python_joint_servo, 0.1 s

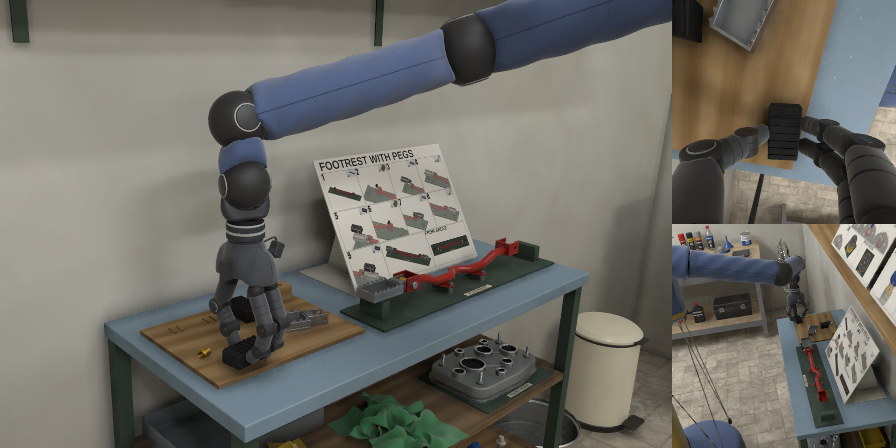R joints 71 10 -94 68 -76 -15 -23, 817 49 875, 0 -1 -100, -98 18 0, 35, tips 0 -29 176, 15 28 178, -15 28 177. Torso joints 925. Camera 231 864 1370, 45 -85 -28, -88 -48 3
arm.servo_j([1.234, 0.183, -1.635, 1.192, -1.334, -0.266, -0.401])
arm.gripper.move(0.035)
arm.move_thumb(0.000, -0.029, 0.176)
arm.move_index(0.015, 0.028, 0.178)
arm.move_middle(-0.015, 0.028, 0.177)
torso.move(0.925)

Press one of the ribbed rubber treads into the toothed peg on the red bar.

arm.servo_j([1.308, 0.223, -1.708, 1.300, -1.287, -0.219, -0.326])
arm.gripper.move(0.020)
arm.move_thumb(0.000, -0.019, 0.173)
arm.move_index(0.015, 0.020, 0.176)
arm.move_middle(-0.015, 0.020, 0.175)
torso.move(0.926)
